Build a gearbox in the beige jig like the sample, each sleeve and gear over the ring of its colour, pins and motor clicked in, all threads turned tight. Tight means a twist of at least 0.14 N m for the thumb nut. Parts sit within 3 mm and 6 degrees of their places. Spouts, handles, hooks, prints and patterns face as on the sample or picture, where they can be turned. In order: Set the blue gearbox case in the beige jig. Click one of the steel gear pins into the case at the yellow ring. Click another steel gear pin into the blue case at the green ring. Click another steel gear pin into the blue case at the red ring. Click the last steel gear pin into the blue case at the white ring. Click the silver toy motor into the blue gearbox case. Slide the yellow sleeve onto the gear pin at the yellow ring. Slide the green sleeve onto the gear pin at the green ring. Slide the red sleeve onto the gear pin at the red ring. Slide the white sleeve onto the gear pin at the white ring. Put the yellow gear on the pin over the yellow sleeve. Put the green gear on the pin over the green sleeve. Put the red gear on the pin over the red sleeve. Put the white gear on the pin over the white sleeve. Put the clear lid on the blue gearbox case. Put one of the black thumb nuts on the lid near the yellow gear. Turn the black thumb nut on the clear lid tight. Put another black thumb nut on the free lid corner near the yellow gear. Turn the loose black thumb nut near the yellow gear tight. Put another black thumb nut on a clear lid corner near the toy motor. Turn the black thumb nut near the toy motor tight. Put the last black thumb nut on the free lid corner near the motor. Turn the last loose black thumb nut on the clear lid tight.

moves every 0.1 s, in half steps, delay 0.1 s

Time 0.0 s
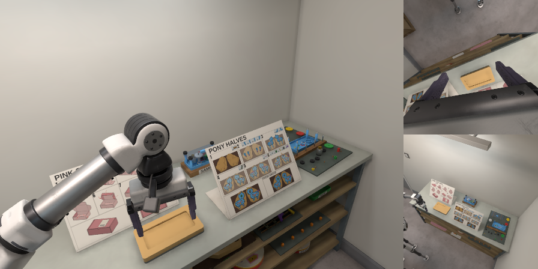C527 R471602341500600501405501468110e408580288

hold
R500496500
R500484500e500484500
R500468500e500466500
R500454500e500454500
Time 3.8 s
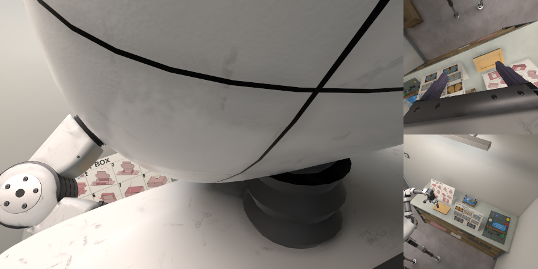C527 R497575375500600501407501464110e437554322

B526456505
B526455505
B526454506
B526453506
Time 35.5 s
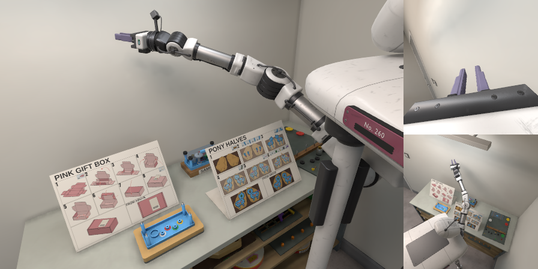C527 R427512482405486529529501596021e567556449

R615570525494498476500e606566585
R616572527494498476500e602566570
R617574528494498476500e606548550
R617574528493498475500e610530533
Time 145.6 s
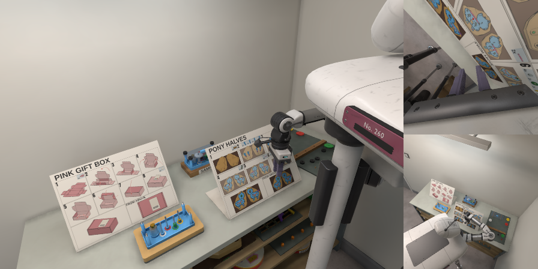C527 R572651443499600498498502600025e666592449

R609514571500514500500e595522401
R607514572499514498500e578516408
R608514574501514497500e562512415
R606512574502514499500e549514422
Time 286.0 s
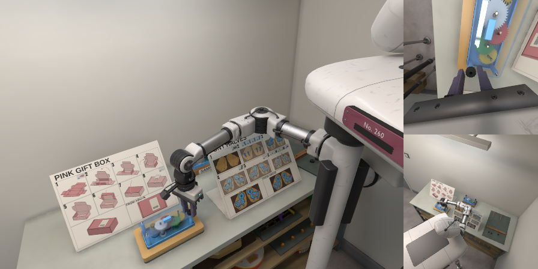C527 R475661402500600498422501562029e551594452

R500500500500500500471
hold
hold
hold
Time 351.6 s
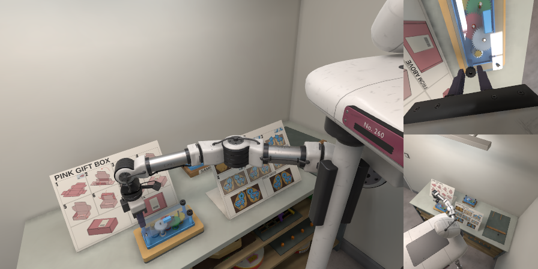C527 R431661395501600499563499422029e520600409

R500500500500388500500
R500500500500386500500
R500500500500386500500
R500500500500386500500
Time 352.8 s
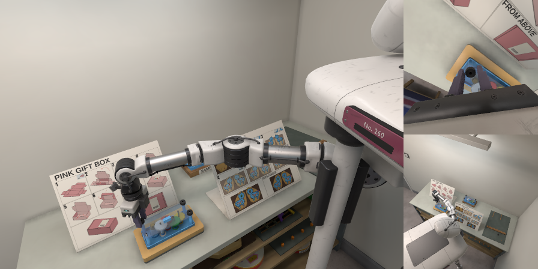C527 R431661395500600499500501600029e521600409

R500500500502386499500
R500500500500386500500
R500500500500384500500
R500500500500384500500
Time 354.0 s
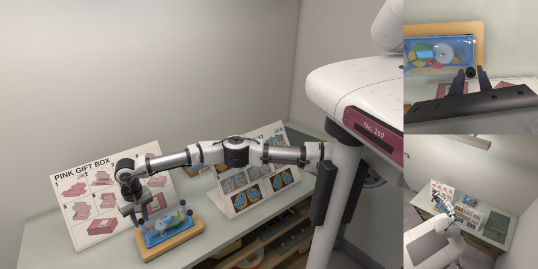C527 R431661395500600499437500422029e521600409

R500500500499386498500
R501500502500410500500
R500500500500452500500
hold
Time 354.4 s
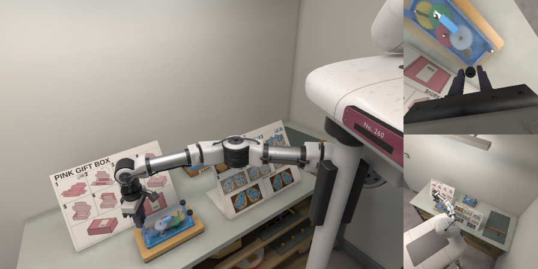C527 R431661396500600499493499400029e521600409

hold
hold
R500500500500502500471
hold
R500500500500500500500
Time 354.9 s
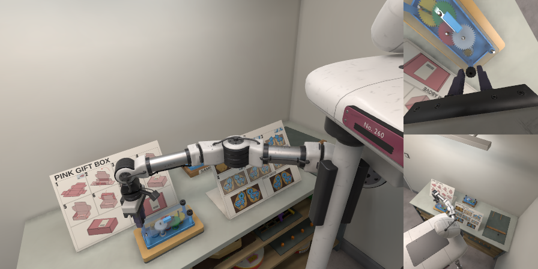C527 R431661395501600499493499400028e520600409

hold
hold
hold
R500500500500524500500
R500500500500568500500
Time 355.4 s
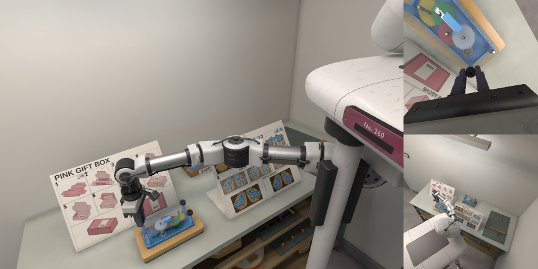C527 R431661395501600499492499400022e521600409

R500500500500602500500
R500500500500614500500
R500500500500614500500
R500500500500614500500
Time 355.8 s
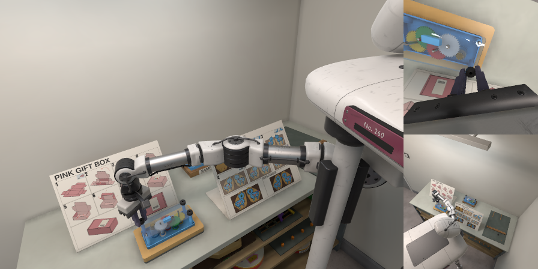C527 R431661395501600499429500429022e520600409

R500500500500614500500
R500500500500616500500
R500500500500616500500
R500500500500614500500
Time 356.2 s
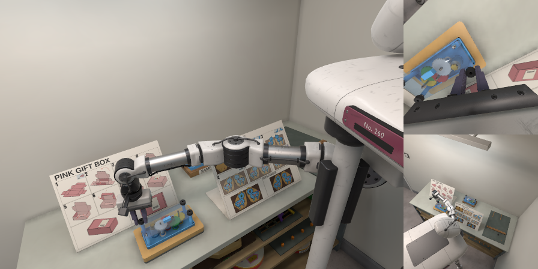C527 R431661395501600499400501504022e520600408

R500500500501614502500
R500502500501614502500
R500502500500616500500
R500502500500616500500
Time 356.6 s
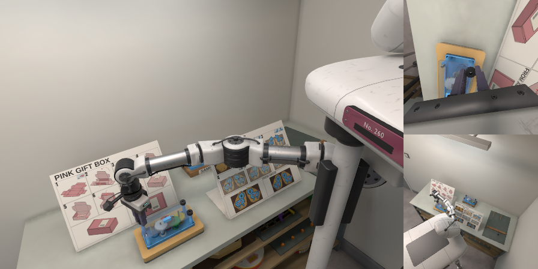C527 R431661395501600499434501575022e520600408

R500502500501614502500
R500502500501614502500
R500502500500614500500
R500502500500616500500e498508501
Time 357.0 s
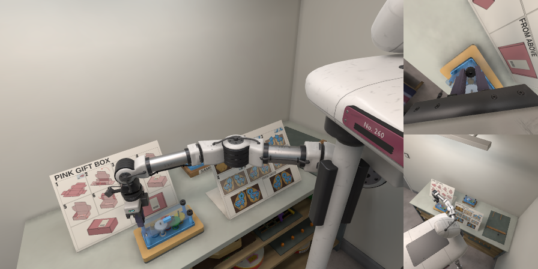C527 R431661395501600499511501599022e520600409

R500502500500616500500
R500502500500614500500
R500502500500614500500
R500502500500616500500
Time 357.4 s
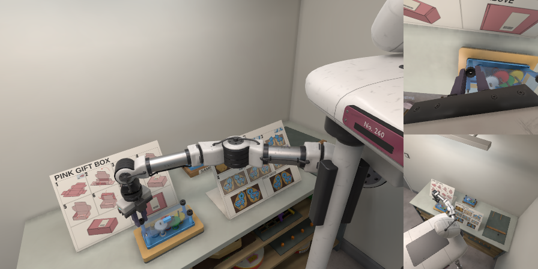C527 R431661395501600499580500560022e520601409

R500502500500616500500
R500502500500614500500
R500502500500614500500
R500502500501614502500
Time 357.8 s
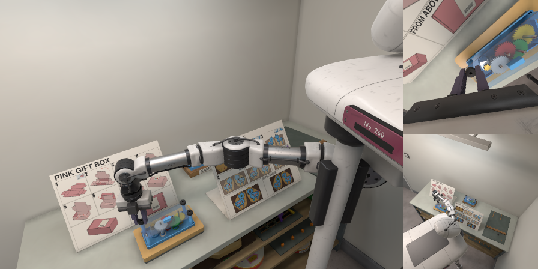C527 R431661395501600499598499482022e520601408

R500502500501616502500
R500502500500616500500
R500502500500590500500
R500502500500546500500
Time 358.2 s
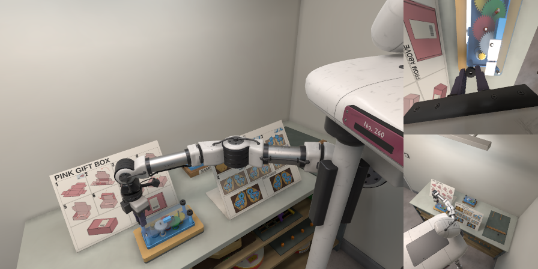C527 R431661395501600499554499416022e520600409

hold
hold
R500502500500500500510
R500502500500500500508
hold
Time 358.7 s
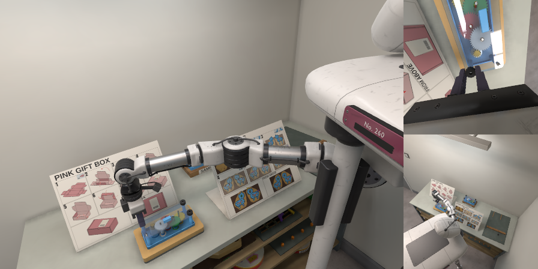C527 R431661395501600499544499410022e520600408

hold
hold
hold
R500498500500492500500
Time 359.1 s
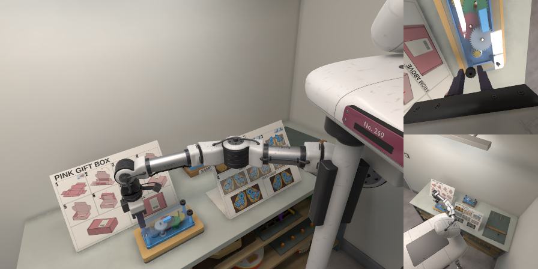C527 R431662395501600499544499410030e520601409

R500498500500458500500
R500500500500420500500
R500500500500400500500
R500500500500396500500
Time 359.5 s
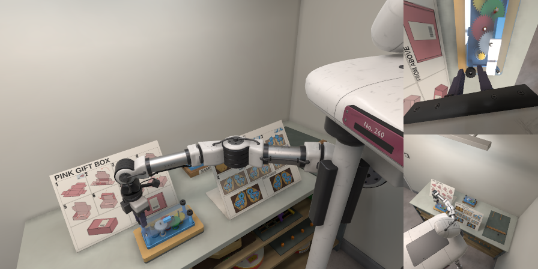C527 R431661395501600499580499440030e520601409

R500500500500396500500
R500500500500396500500
R500500500500396500500
R500500500500396500500
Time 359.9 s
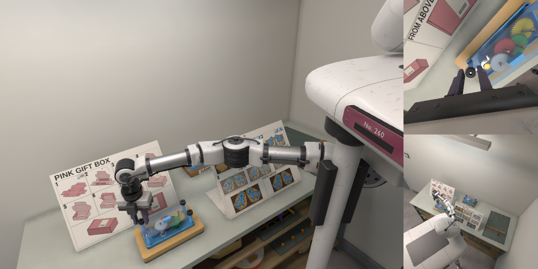C527 R431661395501600499599499511030e521601409

R500500500500396500500
R500500500500396500500
R500500500500396500500
R500500500500396500500
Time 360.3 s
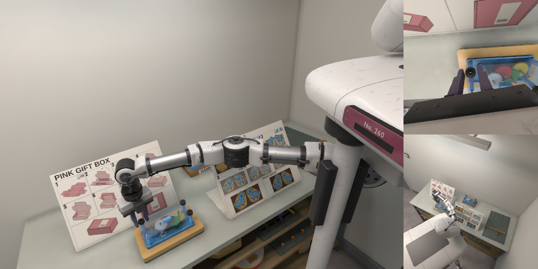C527 R431661395501600499566500575030e521601409

R500500500500396500500
R500500500500402500500
R500500500500436500500
hold
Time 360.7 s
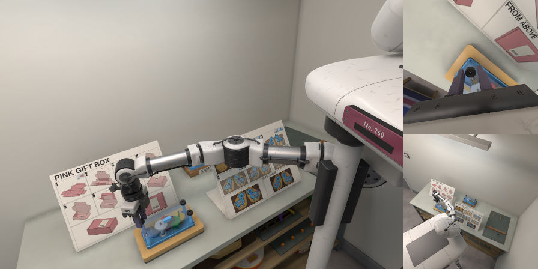C527 R432661395501600499508501600030e521601409

hold
hold
R499500498500500500471
hold
R500500500
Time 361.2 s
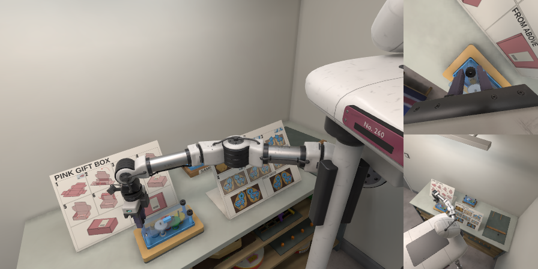C527 R431661395501600499506501600030e521601409

hold
hold
hold
R500500500500524500500
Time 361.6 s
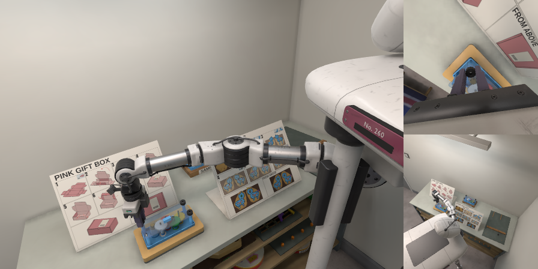C527 R431661395501600499506501600022e521601409

R500500500500564500500
R500500500500596500500
R500500500500606500500
R500500500500608500500
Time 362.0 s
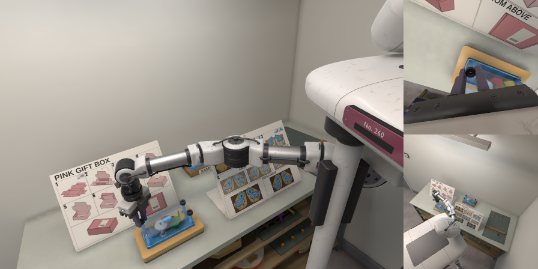C527 R431661395501600499560500580022e521600409

R500500500500608500500
R500500500500608500500
R500500500500608500500
R500500500500608500500
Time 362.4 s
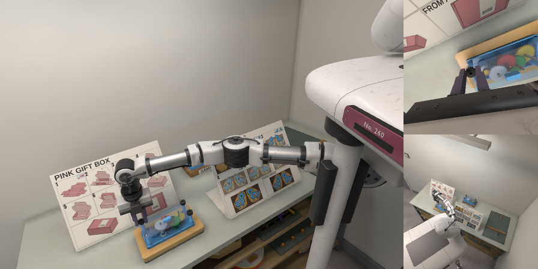C527 R431661395501600499599499515022e520600409

R500502500500608500500
R500502500500608500500
R500502500500608500500
R501500502500594500500
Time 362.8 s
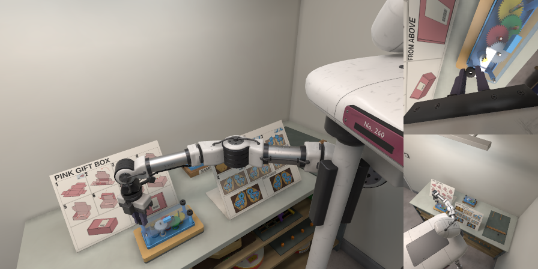C527 R431661395501600499582499442022e520600409

R501500502500566500500
R500500500500540500500
R500500500500522500500
R500500500500512500500
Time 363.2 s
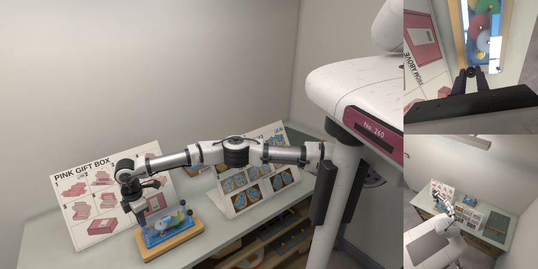C527 R431661395501600499559499419022e520600409

hold
hold
R500500500500502500510
hold
hold
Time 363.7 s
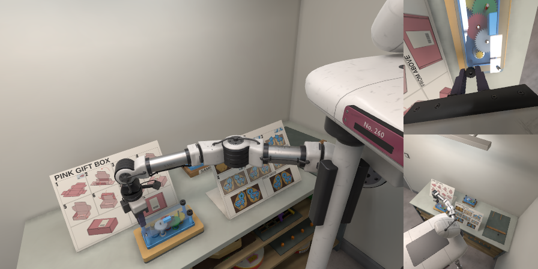C527 R431661395501600499557499418022e520600409

hold
hold
hold
R500496500
R500476500
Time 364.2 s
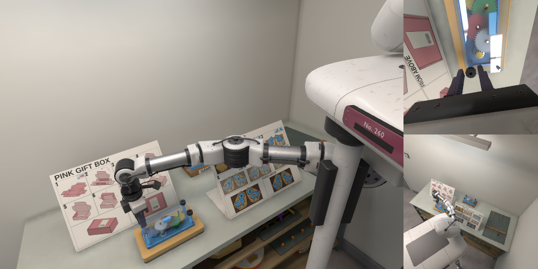C527 R431661395501600499556499417032e520600409

R507456501500496500503
R534450507500484500500
R563456514500474500500
R588464523500466500500e559482618
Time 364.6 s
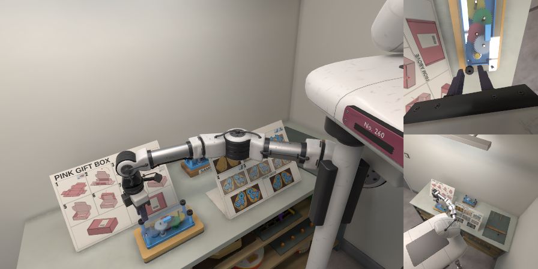C527 R438652397500600499564499423035e525595420

R611478526500460500500e575492625
R628490530499456498500
R633496532501454497500
R634498534501454497500
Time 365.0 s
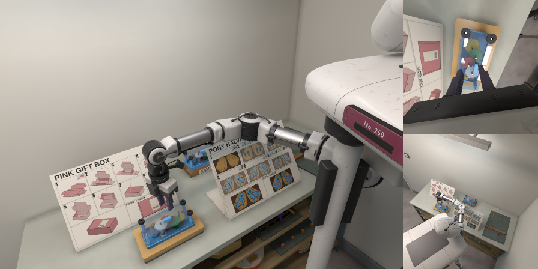C527 R462649403500600500584500446035e542593444

R634498534499454498500
R632496535498454496500
R633494537501454497500e606502565
R631494537501454497500e612506559
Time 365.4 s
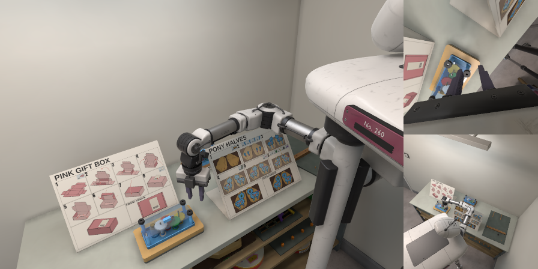C527 R489647410500600501597500476035e564592460

R631492537499452498500e617506550
R631490537499452498500e622506541
R632490539501454497500e630506534
R630490540501454497500e634508523
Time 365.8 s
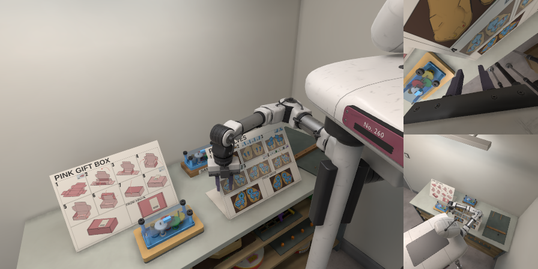C527 R516645418500600501600500509035e590593470

R629490543501454497500e640512512
R628492545499454498500e650522501
R626494550498454496500e656522488
R623498554501454497500e668496470
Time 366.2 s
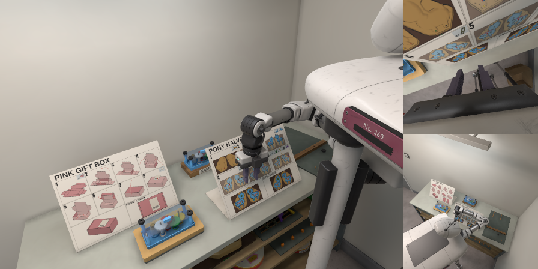C527 R542644427500600501591500541035e621597470

R623500558501454497500e672492450
R621502564501454497500e667504433
R616504568499454498500e657500415
R613508571499454498500e640508405
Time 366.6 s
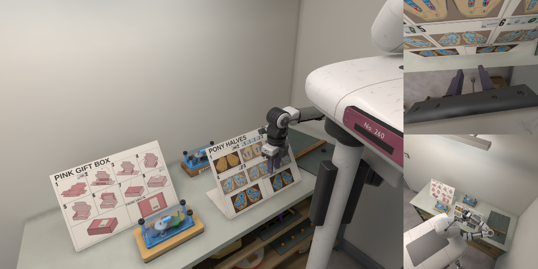C527 R567644440499600501573500568035e656597457

R612510574501454497500e623524402
R609512577501454497500e606504398
R606514581501454497500e583492404
R605516583501454497500e562512417
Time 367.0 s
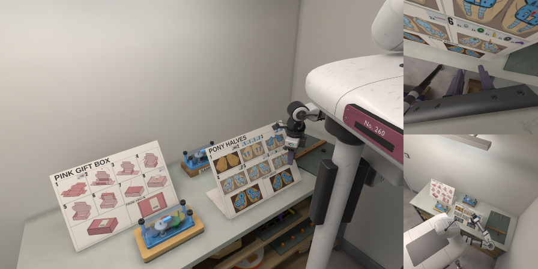C527 R590647456499600501548500588035e678598436

R602516585499454498500
R601518588499454498500
R598520591499452498500
R596522592500452500500
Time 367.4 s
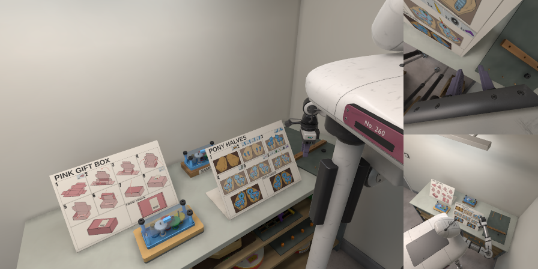C527 R611650473499600500516501599035e686603423

R596522592502454499500
R596524592501454497500
R594526592501454497500e495512509
R594530592499454498500e493514514
